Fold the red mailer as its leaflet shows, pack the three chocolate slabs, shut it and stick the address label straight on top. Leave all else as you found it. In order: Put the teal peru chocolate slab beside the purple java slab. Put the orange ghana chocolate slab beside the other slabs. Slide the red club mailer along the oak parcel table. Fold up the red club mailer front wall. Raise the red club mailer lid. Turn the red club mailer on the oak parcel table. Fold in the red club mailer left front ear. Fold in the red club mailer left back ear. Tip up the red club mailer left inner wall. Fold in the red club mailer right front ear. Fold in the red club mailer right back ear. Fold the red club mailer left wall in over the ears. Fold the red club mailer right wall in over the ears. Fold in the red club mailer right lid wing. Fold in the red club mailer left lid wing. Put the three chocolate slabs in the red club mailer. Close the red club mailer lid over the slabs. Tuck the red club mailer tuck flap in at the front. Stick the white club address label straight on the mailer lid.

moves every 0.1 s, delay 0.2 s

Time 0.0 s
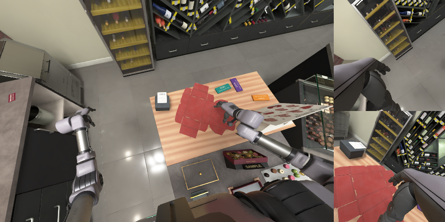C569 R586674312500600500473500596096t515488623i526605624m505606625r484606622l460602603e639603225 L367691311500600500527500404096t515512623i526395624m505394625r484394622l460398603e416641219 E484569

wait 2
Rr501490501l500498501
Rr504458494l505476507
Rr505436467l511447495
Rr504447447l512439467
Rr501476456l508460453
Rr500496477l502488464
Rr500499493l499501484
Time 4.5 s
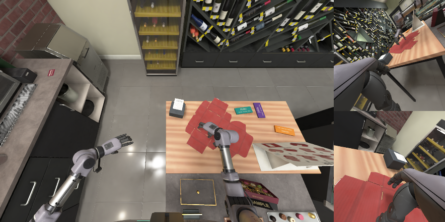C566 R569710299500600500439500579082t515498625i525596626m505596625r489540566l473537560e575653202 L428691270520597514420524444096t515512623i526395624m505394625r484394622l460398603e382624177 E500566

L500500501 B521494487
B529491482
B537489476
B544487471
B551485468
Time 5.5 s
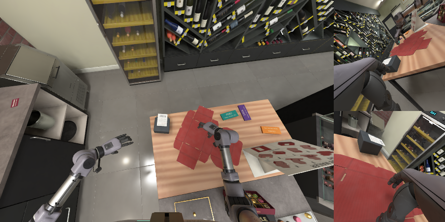C566 R569710299500600500439500579082t515498625i525596626m505596625r489540566l473537560e574653200 L428691270520597514421524444096t515512623i526395624m505394625r484394622l460398603e382624171 E500566

B567479457
B565479458
B565479458
B561481460
B557482463
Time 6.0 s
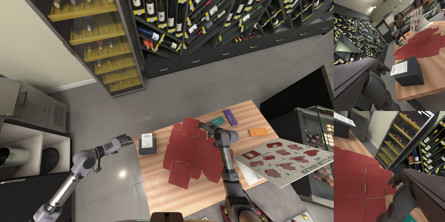C566 R569710299500600500439500579082t515498625i525596626m505596625r489540566l473537560e574652200 L428691270520597514420524444096t515512623i526395624m505394625r484394622l460398603e382624171 E500566

B552484466
B546486470
B540488474
B532490480
B524493484
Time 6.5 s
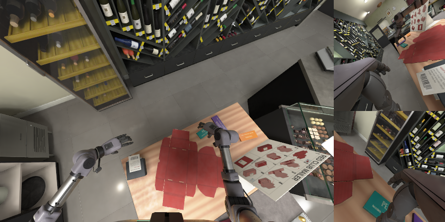C566 R569710300500600500439500579082t515498625i525596626m505596625r489540566l473537560e574653201 L428691270520597514420524444096t515512623i526395624m505394625r484394622l460398603e382624173 E500566

B516496489
B508498495
hold
hold
hold
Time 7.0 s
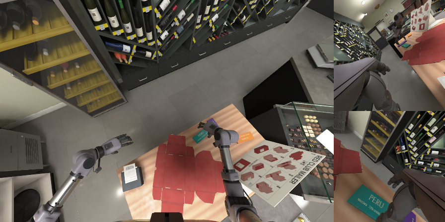C566 R569710299500600500439500579082t515498625i525596626m505596625r489540566l473537560e575653202 L428691270520597514420524444096t515512623i526395624m505394625r484394622l460398603e382624177 E500566

hold
R498509496
R495519492500499500500
R494523490
R495521492500499500500
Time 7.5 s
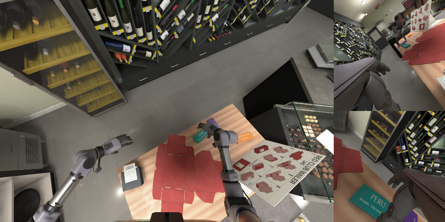C566 R568713298500600500439500579082t515498625i525596626m505596625r489540566l473537560e574653202 L428691270520597514420524444096t515512623i526395624m505394625r484394622l460398603e382624177 E500566

R497519496
R499518499
R500511500
hold
hold
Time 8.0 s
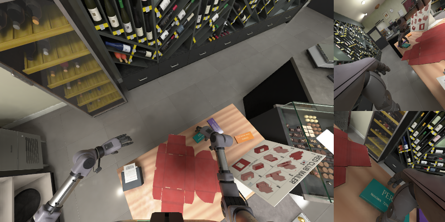C566 R567723295500600500438500579082t515498625i525596626m505596625r489540566l473537560e571653202 L428691270520597514420524444096t515512623i526395624m505394625r484394622l460398603e382624177 E500566

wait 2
R500501500
hold
R500501500
R500502500
hold
R500501500
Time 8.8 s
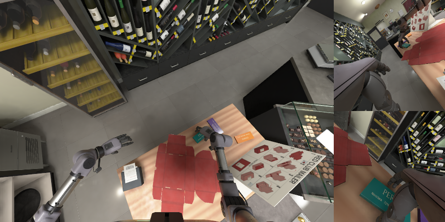C566 R567724295500600500438500579082t515498625i525596626m505596625r489540566l473537560e571653202 L428691270520597514421524444096t515512623i526395624m505394625r484394622l460398603e382624177 E500566

R500501500
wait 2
R500501499t500502500i500498500m500496500
R500502499500500499500t500503500i500496500m500495500
Rt500503500
Rt500503500i500497500m500495501
Rt500503500i500497500m500494501
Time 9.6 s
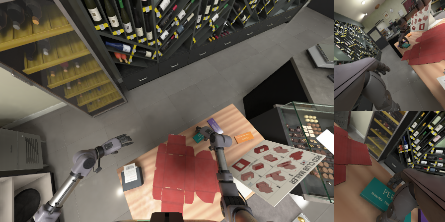C566 R566724296500600500438500579078t515501625i525593626m505594625r489540566l473537560e570654202 L428691270520597514421524444096t515512623i526395624m505394625r484394622l460398603e382624177 E500566

Rt500503500i500497500
Rt500503500i500497500m500495500
Rt500503500i500497500m500495500
Rt500503500i500497500m500495500
Rt500503500i500496500m500495500
Rt500503500m500495500
Rt500503500i500496500m500495500
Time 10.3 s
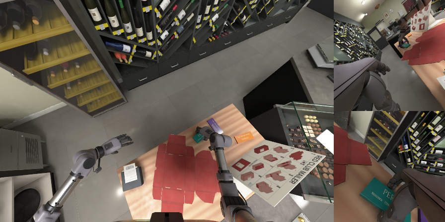C566 R566724296500600501438500579067t515505625i524587626m505589625r489540566l473537560e570654202 L428691270520597514421524444096t515512623i526395624m505394625r484394622l460398603e382624177 E500566

Rt500504500m500495500
Ri500496500m500495500
Rt500504500i500496500m500495500
Rt500504500i500496500m500495500
R500500498t500504500i500496500m500495500
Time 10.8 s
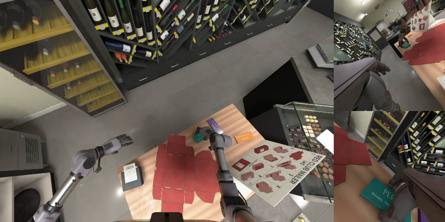C566 R566724295500600500438500579060t515508625i524585626m505583625r489540566l473537560e570654202 L428691270520597514421524444096t515512623i526395624m505394625r484394622l460398603e382624177 E500566

R500494498t500504500i500495500m500499500
R501486499t500499500i500495500
R501477501t500500499i500500499m500499500
R503473501500501500500t500505500i500499500m500497500r500500499l500500499
R508480501500507500500t501512499i500497499m500495499r500500497l500500497
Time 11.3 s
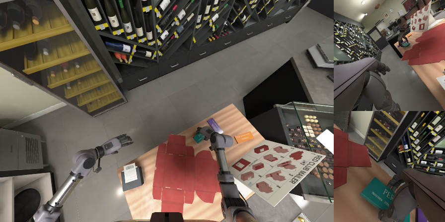C566 R567720295501600500438500579056t515509625i523580626m505580625r489540566l473537560e571653200 L428691270520597514421524444096t515512623i526395624m505394625r484394622l460398603e382624177 E500566

R513489501500514500500t501513500i500495500m500494499
R515495501500517500500i499493500r500500497
R517497502501517500500t501511499i499490499m500494499r500500497l500500498
R517497503501517500500l500500498
R516497504500518500500r500500497l500500498
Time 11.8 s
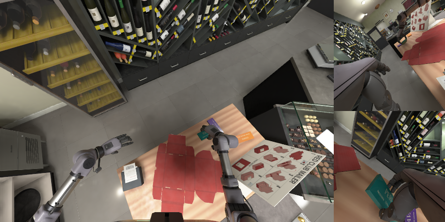C566 R572713295500600500456500590052t515512625i524581626m505577625r489540563l473537557e574652196 L428691270520597514421524444096t515512623i526395624m505394625r484394622l460398603e382624177 E500566

R515497504500518500500t501512499i499492499m500496499r500500497l500500498
R515497504500517500500
R515496505500517500500t501513499r500501497l500501498
R515496506500517499500
R514497507500517499500
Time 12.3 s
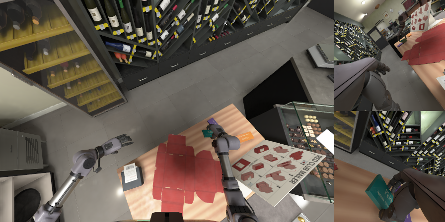C566 R581711298500600500487500599051t515511624i523580625m505576625r489540558l473537554e575652194 L428691270520597514421524444096t515512623i526395624m505394625r484394622l460398603e382624177 E500566

R513497507500518500500r500501499l500501498
R513497508500518500500
R512498508500517499500
R511499508500517499500r500501499l500501499
R510499509500517500500
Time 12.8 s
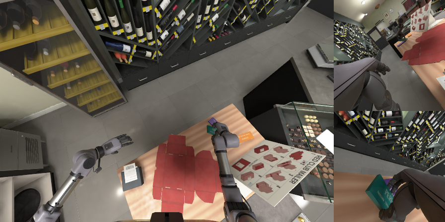C566 R589709301500600500520500598051t515511624i523580625m505576625r488542556l473539551e573653197 L428691270520597514421524444096t515512623i526395624m505394625r484394622l460398603e382624177 E500566

R510499510500518500500
R510500510500518499500
R509502510500517499500
R508503510500517500500
R507503511500517500500
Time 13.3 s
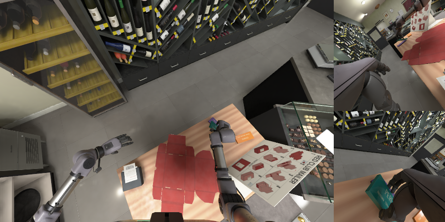C566 R594709306500600500551500586051t515511624i523580625m505576625r488543555l472540551e569654204 L428691270520597514421524444096t515512623i526395624m505394625r484394622l460398603e382624177 E500566

R506505511500517500500
R505506511500517499500
R505508511500517499500
R503510512500517500500
R503512511500517500500
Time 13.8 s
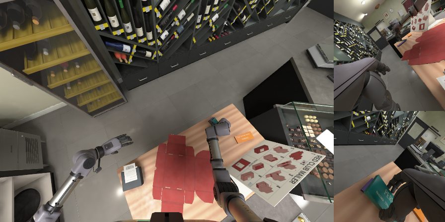C566 R598712312500600500576500565052t515511624i523580625m505576625r488543555l472540551e565654215 L428691270520597514421524444096t515512623i526395624m505394625r484394622l460398603e382624177 E500566

R502515507500511500500
R501518503t501511499i500494500m500493499
R500515500t500507499i500495500m500493499
R499511499500500500500t499497501i500502501m500501501r500497511l501498509
R497511497i500501502m500500502
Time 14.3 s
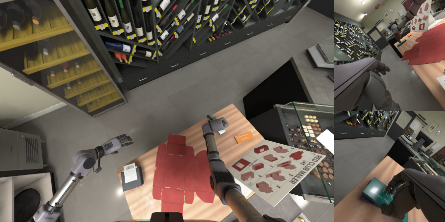C566 R599719317501600500587499549030t516525623i523570624m505571624r488543555l472540551e562652226 L428691270520597514421524444096t515512623i526395624m505394625r484394622l460398603e382624177 E500566

Ri500500502m500498502
hold
R496512495i500498501m500497501
Ri500498501m500496501
R495511494i500497501
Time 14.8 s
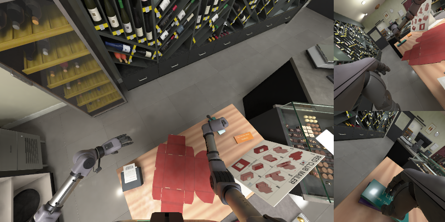C566 R600719318502600502587498549029t515522624i522565625m505566625r489540566l473538560e562652226 L429692270520597514421524444096t515512623i526395624m505394625r484394622l460398603e382624176 E500566

R494507494i500497500m500496500
R494502494i500496500m500495500
R495497495i499494500m500495500
R498490497m500495500
R500481500i499495500m500495500
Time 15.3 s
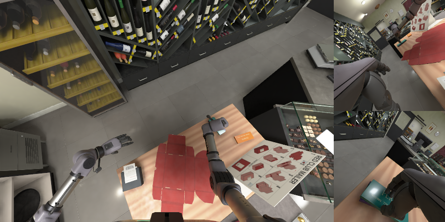C566 R599718317501600501587499549026t515521624i522562625m505561625r489540566l473538560e562652226 L428691270520597514420524444096t515512623i526395624m505394625r484394622l460398603e382624177 E500566

R501478500i499494500m500495500
R500485500i499494500m500495500
Ri499494500m500495500
Rt500508499i500497499m500498499r500500499l500500499
Rt500504500i500497499m500499500r500501500l500499500
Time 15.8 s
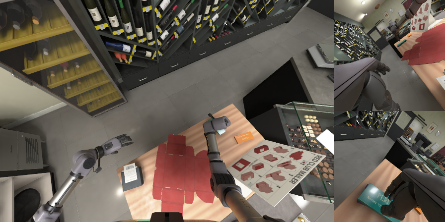C566 R599710316500600500587500549017t515521625i521554626m505553625r489540566l473538560e562653224 L428691270520597514421524444096t515512623i526395624m505394625r484394622l460398603e382624177 E500566

Rt500507500m500499500
Rt500506500
Rt500507500
Rt500507500l500501500
R502500500t500506500i500504500m500507500
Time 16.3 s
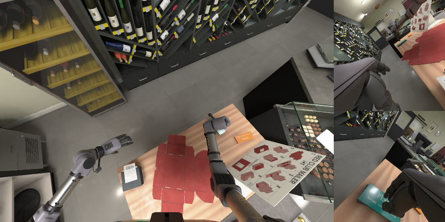C566 R599710316500600500587500549006t515529624i521551625m505551625r489541566l473537560e562653224 L428691270520597514421524444096t515512623i526395624m505394625r484394622l460398603e382624177 E500566

R518498505500495500500t500501500i501512500m500511500
R539495511500489500500t500495500i501515501m500513500
R550492512500485500500t500490500i501514500m500513500
R548491510500483500500t500489500i501512500m500512500
R541491504500482500500t500488500i501511500m500512500
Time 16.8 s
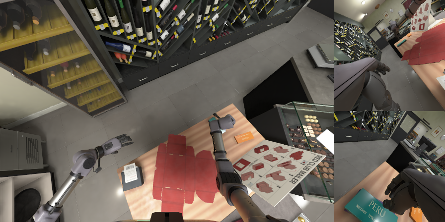C566 R610709319500600500581500558015t515532624i522563626m505562625r489541566l473538560e569651225 L428691270520597514421524444096t515512623i526395624m505394625r484394622l460398603e382624177 E500566

R536490500501482500500t500488500i501511500m500511500
R528490495501482500500t500488500i501511500m500511500
R522491491500482500500t500488500i501511500m500511500
R517492487500482500500t500488500i501511500m500511500
R513493485500482500500t500488500i501511500m500511500
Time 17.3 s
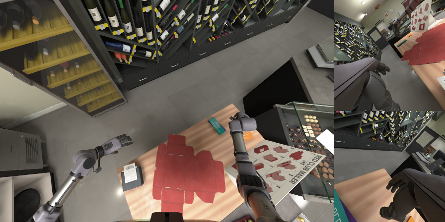C566 R629704320500600500557500582050t515514624i523580625m505580625r489541566l473538560e589646223 L428691270520597514421524444096t515512623i526395624m505394625r484394622l460398603e382624177 E500566

R510494482500482500500t500489500i501510500m500510500
R508496480500482500500t500493500m500507500
R508499478500481500500
R508501477500481501500
R510503477500482501500
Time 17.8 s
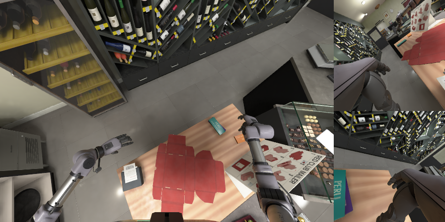C566 R635701311501600500526500596081t515498625i525594626m505595625r489541566l473538560e604639212 L428691270520597514421524444096t515512623i526395624m505394625r484394622l460398603e382624177 E500566

R512506477500482501500
R515510478500482500500
R519513479500482500500
R526518480499482500500
R531521483499482500500
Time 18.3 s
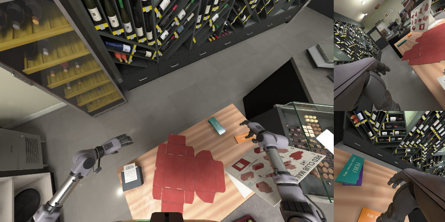C566 R642704299501600501492500600082t515498625i525595626m505595625r489541566l473538560e616629203 L428691270520597514421524444096t515512623i526395624m505394625r484394622l460398603e382624177 E500566

R521514490500488501500
hold
R500502499500498500500
hold
hold
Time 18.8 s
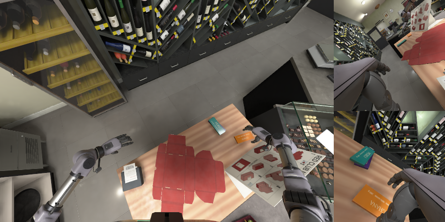C566 R652711292500600500472500596082t515498625i525595626m505595625r489541566l473538560e619625212 L428691270520597514421524444096t515512623i526395624m505394625r484394622l460398603e382624177 E500566

R500509498
R500519497
R499523497500501500500
R499521498
R500518499
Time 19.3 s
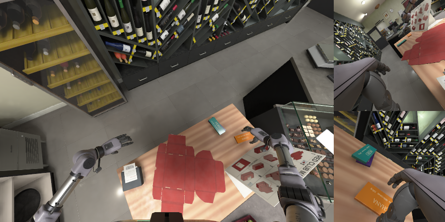C566 R652716292500600501471499596082t515498625i525595626m505595625r489541566l473538560e617627215 L428691270520597514421524444096t515512623i526395624m505394625r484394622l460398603e382624177 E500566

R500516500
R500509500
R500503500
hold
hold
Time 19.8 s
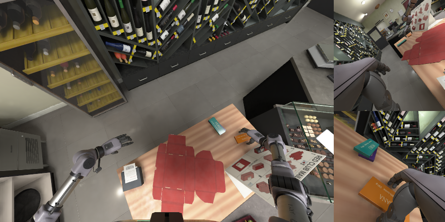C566 R652724291500600501472499596082t515498625i525595626m505595625r489541566l473538560e613630224 L428691270520597514421524444096t515512623i526395624m505394625r484394622l460398603e382624177 E500566

Rt500501500i500499500m500498500
Rt500504500i500496500m500495500
Ri500496500m500495500
Rt500504500i500496500m500495500
Rt500504500i500495500m500495500
Rt500504500m500495500
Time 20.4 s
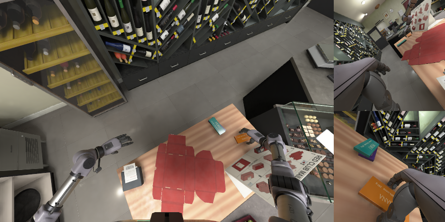C566 R652724291500600500472500596075t515501625i525592626m505591625r489541566l473538560e612630224 L428691270520597514421524444096t515512623i526395624m505394625r484394622l460398603e382624177 E500566

Rt500504500i500495500m500495500
Rt500504500i500495500m500495500
Rt500504500i500495500m500495500
Rt500504500i500495500m500495500
Rt500504500i500495500m500495500
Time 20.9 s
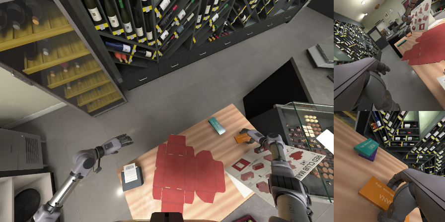C566 R652724291500600500472500596063t515506625i524585625m505584625r489541566l473538560e612630224 L428691270520597514421524444096t515512623i526395624m505394625r484394622l460398603e382624177 E500566

Rt500504500i500495500m500495500
Rt500499500i500499500m500501500
Rt500506500i500498500m500498500r500500499l500500499
Rt501514499i500495499m500495498r500500497l500500497
Rt501519498i499492499m500491498
Rr500500497
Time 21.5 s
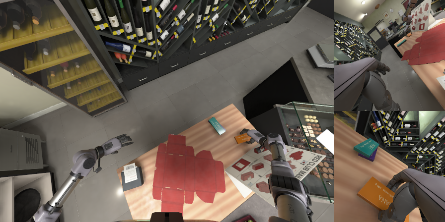C566 R652724291500600500472500596056t515508625i523580626m505580625r489541566l473538560e612630224 L428691270520597514421524444096t515512623i526395624m505394625r484394622l460398603e382624177 E500566

Rt501518498i499490499m500490498r500500497l500500498
Rl500500498
Rr500500497l500500498
Rt501518498r500500497l500500498
hold
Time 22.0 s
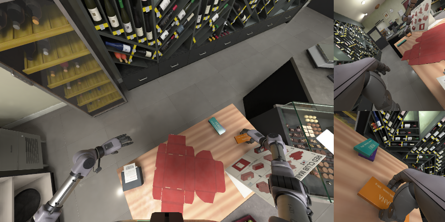C566 R652724291500600500472500596053t515511624i523579625m505579625r489541561l473538555e612630224 L428691270520597514421524444096t515512623i526395624m505394625r484394622l460398603e382624177 E500566

Rr500501497l500501498
hold
hold
Rr500501499l500501498
hold
hold
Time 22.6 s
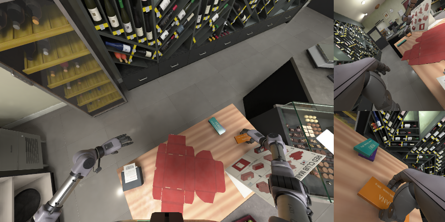C566 R652724291500600500472500596053t515511624i523579625m505579625r488542556l472539552e612630224 L428691270520597514421524444096t515512623i526395624m505394625r484394622l460398603e382624177 E500566

R500493500
R500484500
R501474499
R499470501499501500500
R494480505497504501500
R489494509495509501500
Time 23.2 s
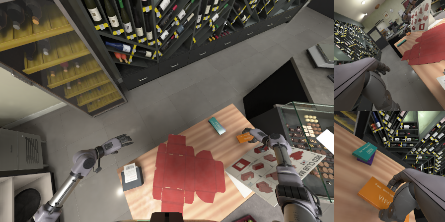C566 R652716291501600500472500596053t515511624i523579625m505579625r488542556l472540551e616628216 L428691270520597514421524444096t515512623i526395624m505394625r484394622l460398603e382624177 E500566

R486503512493513501500
R485504513492515501500
R486502512492515500500
R487499509492515500500
R487496508492516501500
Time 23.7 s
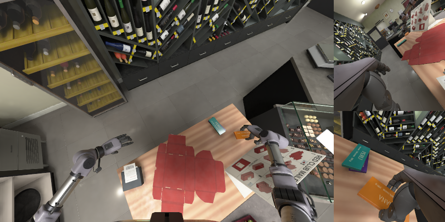C566 R646714296498599488492511599053t515511624i523579625m505579625r488542556l472540551e614631213 L428691270520597514420524444096t515512623i526395624m505394625r484394622l460398603e382624177 E500566

R487494507491516501500
R486492507491515500500
R485492507492516500500
R486492505497516499500
R485492504502516497500
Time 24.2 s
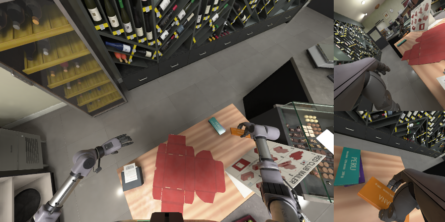C566 R638711300492596474520527594053t515511624i523579625m505579625r488542556l472540551e607636217 L428691270520597514420524444096t515512623i526395624m505394625r484394622l460398603e382624177 E500566

R483494503504516495500
R480495505505517495500
R479496506506516496500
R477497507506516496500
R474500509505516496500
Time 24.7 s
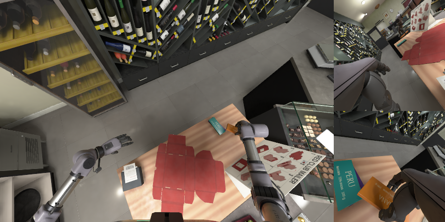C566 R629707303491598482550520584053t515511624i523579625m505579625r488542556l472540551e600642213 L428691270520597514420524444096t515512623i526395624m505394625r484394622l460398603e382624177 E500566

R471502511505516495500
R468504513505516495500
R466507514505516496500
R462510516505517496500
R461513517505515495500
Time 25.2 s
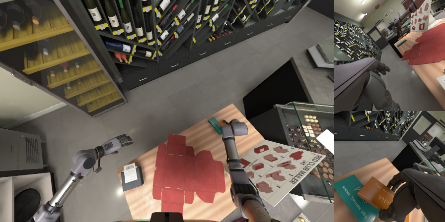C566 R614708308496600494574507567053t515511624i523579625m505579625r488542556l472540551e582650214 L428691270520597514420524444096t515512623i526395624m505394625r484394622l460398603e382624177 E500566

R472517512503510496500
R488519505
R500515500
R501510500
R500505501
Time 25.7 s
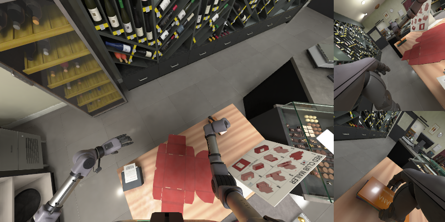C566 R600716314501600500585499552053t515511624i523579625m505579625r488542556l472540551e563653222 L428691270520597514420524444096t515512623i526395624m505394625r484394622l460398603e382624177 E500566

hold
R501500499
R501500499
hold
hold
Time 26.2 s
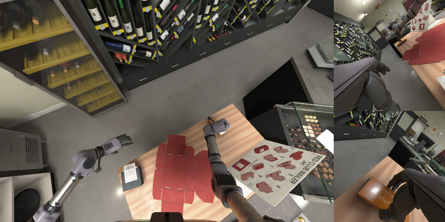C566 R600718314500600500585500552053t515511624i523579625m505579625r488542556l472540551e563653223 L428691270520597514421524444096t515512623i526395624m505394625r484394622l460398603e382624177 E500566

Rt501509499i500495499m500495499
Rt501500500i500500501m500499500
Rt500499500i500501500m500501500
Ri500501500
Rt499500500i500501500m500501500
Ri500502500m500502500
Rt500496500i500505500m500505500
Rt500492500i501509500m500509500r500498505l500499504
Rt501490500i501511500m500511500r500498506
Rt500492500i501510500m500510500r500498507l500499506
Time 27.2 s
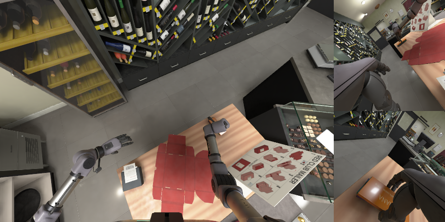C566 R601718314501600500585499552061t514507624i524583626m505583625r488542556l472540551e563653223 L428691270520597514421524444096t515512623i526395624m505394625r484394622l460398603e382624177 E500566

Rt500496500m500507500r500499505l500499505
Rt500499500r500500504
hold
Rl500500501
hold
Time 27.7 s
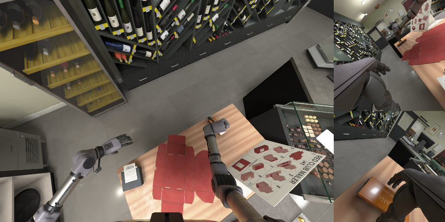C566 R601718314501600500585499552082t515498624i525595626m505595625r489540565l473538559e563653223 L428691270520597514421524444096t515512623i526395624m505394625r484394622l460398603e382624177 E500566

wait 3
R500495500
R500485500
R500477500
R500474500
R500479500
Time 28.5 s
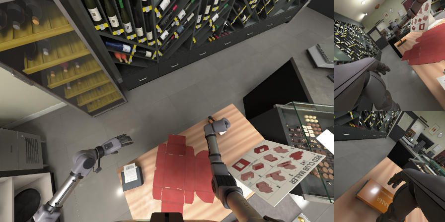C566 R601714314501600500585499552082t515498624i525595626m505596625r489540566l473538559e564653222 L428691270520597514421524444096t515512623i526395624m505394625r484394622l460398603e382624177 E500566

R500490500
hold
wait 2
Rt500496500i501507498m500502500r500500501
Rt500484496i502519492m500513496r500500513l500499507
Rt500474490i503526487m500522491r499525541l499507529
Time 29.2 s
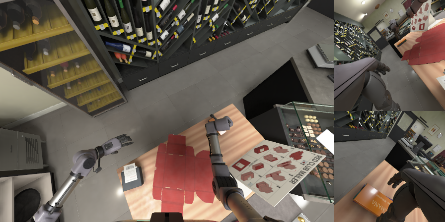C566 R601707314501600500585499552082t515498624i525595626m505596625r489540566l473538559e564653221 L428691270520597514421524444096t515512623i526395624m505394625r484394622l460398603e382624177 E500566

Rt501471484i503530481m500529485r495571543l492543545
Rt501479486i502520486m500526484r492589522l483584519
Ri501511491r494564500l484577497
Rm500508494r497532488
Rr499511493l497512489
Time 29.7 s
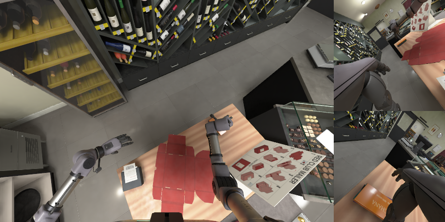C566 R600707314501600500585500552096t516474617i529629608m505625612r484600615l466577606e564653221 L428691270520597514421524444096t515512623i526395624m505394625r484394622l460398603e382624177 E500566

Rt500499498m500501499l499506492
Ri499496505m500495508r501495507l500501499
Ri500504498r500498504l500502498
Ri501505497r500500503
Ri501508494m500502502r499506498
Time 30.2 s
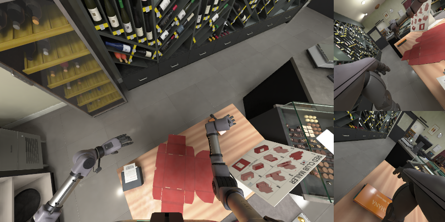C566 R600707314501600500585499552096t516463607i529631605m505633607r481632604l456622585e564653221 L428691270520597514421524444096t515512623i526395624m505394625r484394622l460398603e382624177 E500566

Ri501506496m500504500r499505498
Ri501505497m500505500r499506497
Ri501504496m500505499r499506496
Ri500503497m500506498r499506496
Rm500506498r499506495
